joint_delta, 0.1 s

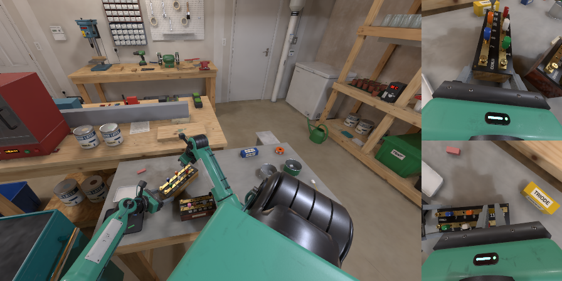R joints 12 16 26 103 23 -93 158, 575 -505 103, 50 1 -86, 4 -100 0, 14. L joints 49 -15 -75 42 -78 36 -71, 561 -346 27, -4 -86 -50, -100 5 -1, 75. Torso joints 782. Camera 105 -74 727, 45 -66 -61, -82 -57 0

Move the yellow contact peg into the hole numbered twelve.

R514486525494472494495486 L501501498504497497501480
